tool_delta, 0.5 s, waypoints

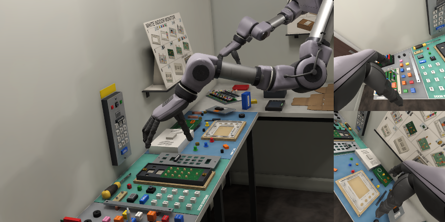R 247 423 1862, 0 100 0, -100 0 3, 96, tips 15 -12 123, 26 105 124, 5 106 125, -16 106 122, -40 102 103. L -42 423 1066, 0 100 0, 100 0 -3, 96, tips 15 12 123, 26 -105 124, 5 -106 125, -16 -106 122, -40 -102 103. Base. Camera 706, -3 30 95, 99 11 0

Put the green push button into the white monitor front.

R500500500500500500500 L500500500500500500500 B473469657
